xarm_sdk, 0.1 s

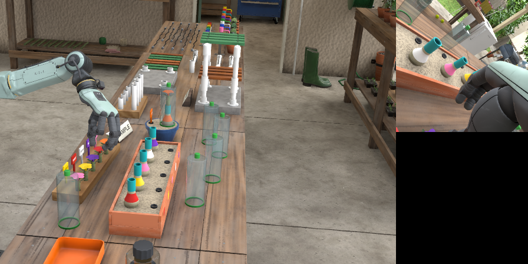R 614 -14 136, -2 -31 -95, 92 -38 10, 47, tips 19 23 148, 31 89 150, 8 89 150, -13 49 79. Base. Camera 1270 -1466 817, -22 90 -37, 97 25 5
arm.set_servo_cartesian([614.3, -13.8, 136.2, 174.0, 17.0, 65.9])
arm.set_gripper_position(344)
arm.move_thumb(19.2, 23.3, 148.5)
arm.move_index(30.7, 88.9, 149.5)
arm.move_middle(8.0, 89.0, 149.9)
arm.move_ring(-13.5, 48.6, 79.5)
base.move(0.0, 0.0, 0.0)

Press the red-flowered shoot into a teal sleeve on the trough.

arm.set_servo_cartesian([592.1, 36.4, 126.3, 174.3, 19.5, 61.5])
arm.set_gripper_position(345)
arm.move_thumb(19.2, 23.1, 148.5)
arm.move_index(30.6, 89.0, 149.5)
arm.move_middle(8.0, 89.2, 150.0)
arm.move_ring(-13.5, 48.0, 78.9)
